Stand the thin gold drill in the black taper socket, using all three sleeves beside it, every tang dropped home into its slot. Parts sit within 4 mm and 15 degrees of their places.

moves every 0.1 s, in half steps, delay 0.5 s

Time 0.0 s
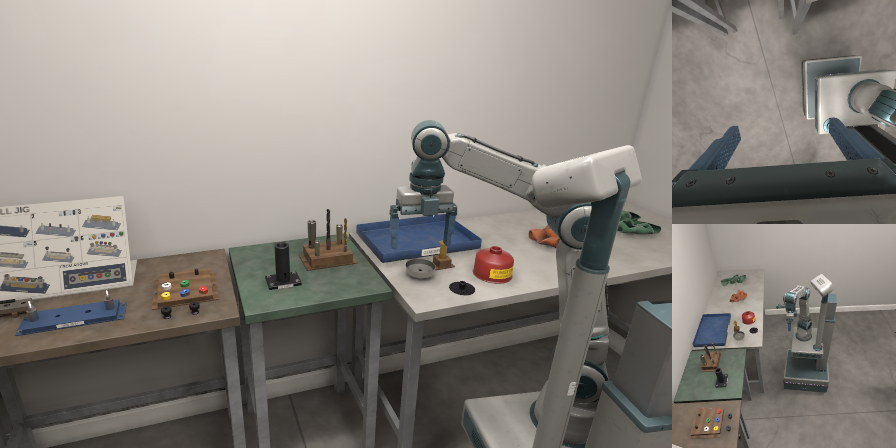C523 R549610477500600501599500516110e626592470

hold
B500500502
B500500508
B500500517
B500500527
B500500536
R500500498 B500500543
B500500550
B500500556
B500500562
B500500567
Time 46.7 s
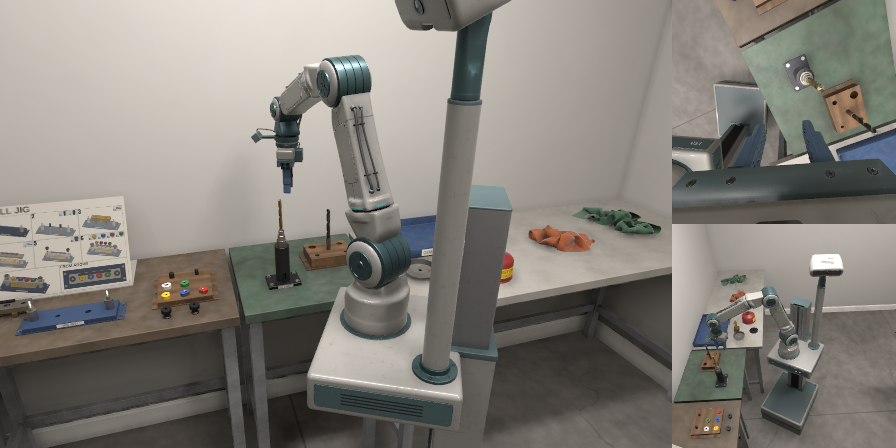C523 R465611572500600500501500600044e504526498

done
